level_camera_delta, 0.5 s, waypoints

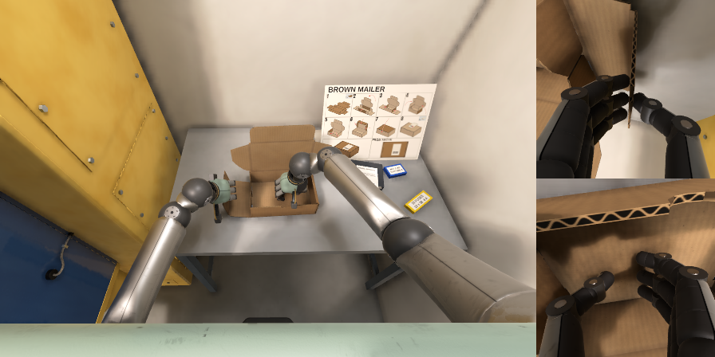R 76 770 487, -10 97 22, -100 -9 -4, 26, tips 0 -23 145, 23 21 146, 0 21 146, -23 21 147. L -147 715 460, 15 82 56, -99 17 1, 2, tips 0 16 143, 23 -4 145, 0 -4 145, -23 -4 145. Base. Head 0 54. Camera 1644, 0 81 58, 100 0 0

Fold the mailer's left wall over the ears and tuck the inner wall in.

R500515498501501498503t500499500i500522505m500500500r500501500 L536509503500486527498t500480491i500507497m500510496r500512494 B500500500 E499500
